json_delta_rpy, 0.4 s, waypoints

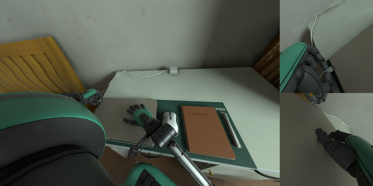R 304 263 745, 12 34 -93, 27 89 36, 25, tips 69 87 86, 31 122 114, 6 132 120, -20 123 116, -44 104 100. L 265 552 766, 17 4 -99, -92 -36 -17, 0, tips 18 -36 106, 19 -55 108, 6 -45 62, -10 -43 56, -22 -42 51. Base. Head 39 35. Camera 169 54 1198, 48 52 -71, 61 -77 -15

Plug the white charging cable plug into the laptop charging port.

{"right": {"position": {"x": 0.1, "y": -5.9, "z": -22.4}, "rotation": {"roll": -5.1, "pitch": 2.2, "yaw": -0.5}, "grip": 0.10, "thumb": {"thumb_x": 0.1, "thumb_y": 0.0, "thumb_z": -0.1}, "index": {"index_x": -0.9, "index_y": -4.9, "index_z": 2.2}, "middle": {"middle_x": -1.0, "middle_y": -36.0, "middle_z": 12.0}, "ring": {"ring_x": 1.0, "ring_y": -6.3, "ring_z": 2.7}, "little": {"little_x": -0.5, "little_y": 0.0, "little_z": 0.5}}, "left": {"position": {"x": -4.3, "y": 7.0, "z": -3.6}, "rotation": {"roll": 0.7, "pitch": 0.8, "yaw": 0.3}, "thumb": {"thumb_x": 0.0, "thumb_y": -11.4, "thumb_z": -4.3}, "index": {"index_x": 4.0, "index_y": 16.6, "index_z": -14.7}, "ring": {"ring_x": -0.2, "ring_y": -0.4, "ring_z": 0.6}, "little": {"little_x": 0.3, "little_y": 0.0, "little_z": -0.1}}, "base": {"forward": 0.1, "left": -0.1, "turn_left": 0.0}}
